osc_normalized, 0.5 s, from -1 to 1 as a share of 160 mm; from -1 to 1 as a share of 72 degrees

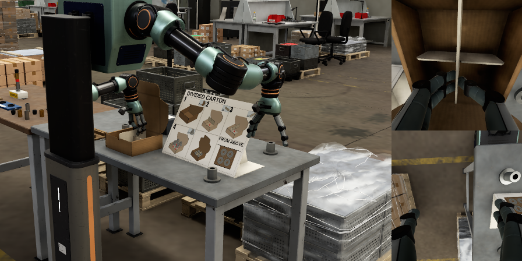R 384 -467 1028, 0 0 -100, 0 100 0, 126, tips 0 -75 146, 12 74 147, -12 74 147. L 408 265 893, 16 -8 -98, 3 100 -8, 0, tips 0 9 145, 12 -7 147, -12 -7 146. Base. Camera -1034 -1488 1548, 69 67 -28, 70 -72 1

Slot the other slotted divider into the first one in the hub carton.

[0.000, 0.000, 0.000, 0.000, 0.000, 0.000, -1.00, 0.000, 0.000, 0.000, 0.000, 0.000, 0.000, 0.000, 0.000, 0.000, 0.001, 0.000, -0.097, 0.000, 0.000, 0.000, 1.00, 0.000, 0.000, 0.000, 0.000, 0.000, 0.000, 0.000, 0.000, 0.000, 0.000, 0.000, 0.000]
